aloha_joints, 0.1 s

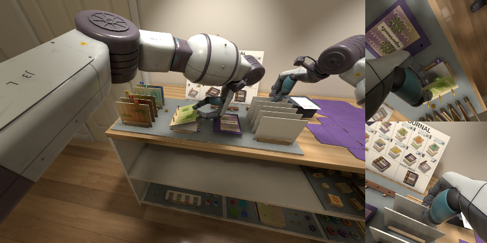R joints 109 54 -56 96 -116 73 -139, 876 -290 123, 5 18 -98, 100 -1 5, 0, tips 21 49 153, 30 67 154, 6 67 154. L joints 140 7 -111 73 91 -105 -28, 791 45 80, 1 95 -32, -4 32 95, 13, tips 22 -41 153, 30 -75 154, 6 -74 154. Torso joints 273. Base. Camera 265 16 415, 78 15 -61, 18 -98 0
[2.443, 0.117, -1.943, 1.272, 1.592, -1.838, -0.487, 0.11, 0.022, -0.041, 0.153, 0.030, -0.075, 0.154, 0.006, -0.074, 0.154, 1.901, 0.936, -0.983, 1.683, -2.031, 1.273, -2.418, 0.00, 0.021, 0.049, 0.153, 0.030, 0.067, 0.154, 0.006, 0.067, 0.154, 0.273, 0.000, 0.000, 0.000]

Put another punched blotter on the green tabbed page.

[2.441, 0.116, -1.930, 1.270, 1.595, -1.828, -0.483, 0.11, 0.022, -0.041, 0.153, 0.030, -0.074, 0.154, 0.006, -0.074, 0.154, 1.914, 0.933, -0.980, 1.680, -2.025, 1.287, -2.420, 0.00, 0.022, 0.060, 0.149, 0.030, 0.061, 0.152, 0.006, 0.063, 0.153, 0.273, 0.000, 0.000, 0.000]
